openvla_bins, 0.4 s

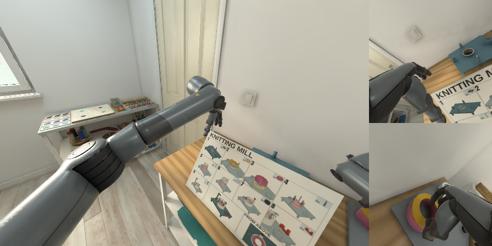R 705 321 443, 2 90 44, 87 19 -44, 20, tips 17 22 107, 26 72 109, 6 44 75, -13 40 67. L 129 24 569, -1 89 46, -63 35 -69, 96, tips 17 13 122, 29 -106 123, 6 -107 125, -18 -107 121. Base. Head -10 27. Camera 1365, 0 -89 -46

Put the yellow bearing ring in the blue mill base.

147 122 118 131 72 98 52 128 128 128 128 128 128 128 128 128 128 128 128 128 128 128 128 128 128 255 128 128 128 128 128 128 128 128 128 128 128 128 128 128 128 128 128
